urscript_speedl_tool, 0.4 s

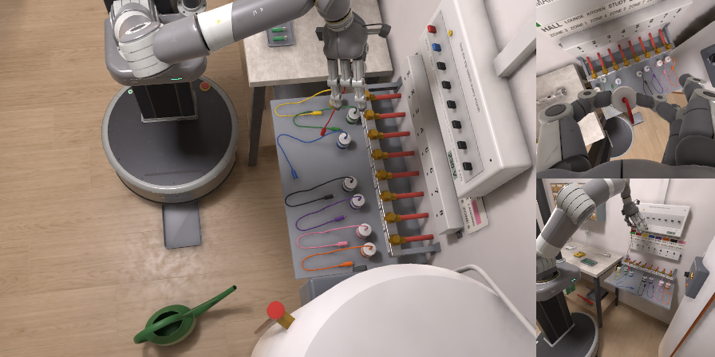R 289 1104 646, 43 89 -16, -30 -3 -95, 33, tips 0 -32 158, 30 95 176, 0 24 160, -30 95 176. Base. Camera 1597, 6 95 31, 100 -6 0

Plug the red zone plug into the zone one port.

speedl(in_tool([0.005, 0.138, 0.013, 0.00, 0.00, 0.00]), a=5)
rq_move(225)
set_thumb([0.000, 0.000, 0.000])
set_index([0.000, 0.000, 0.000])
set_middle([0.000, 0.000, 0.000])
set_ring([0.000, 0.000, 0.000])
set_base([0.000, 0.000, 0.000])
